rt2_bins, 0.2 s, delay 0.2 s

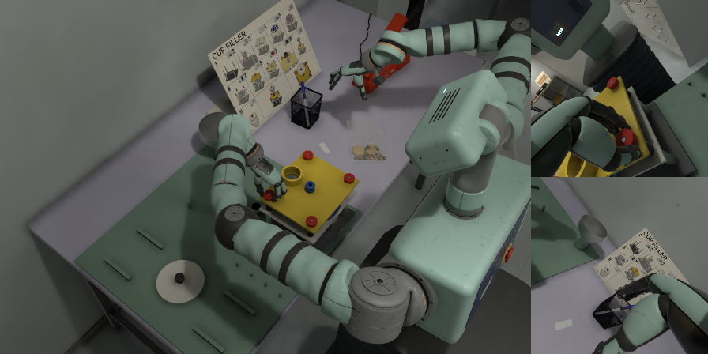R 487 -369 1002, -1 0 -100, 98 17 -1, 81, tips 13 -10 103, 18 89 104, 3 90 105. L 468 16 935, 0 -1 -100, 97 25 0, 20, tips 17 -22 104, 21 -54 106, 6 -54 106. Base. Camera -29 643 1993, 40 -49 -78, -78 -62 -1

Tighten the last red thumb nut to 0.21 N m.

0 128 128 128 128 128 128 0 128 128 128 128 128 128 128 128 128 128 128 128 128 128 128 165 128 132 128 128 124 128 128 124 128 128 128 128
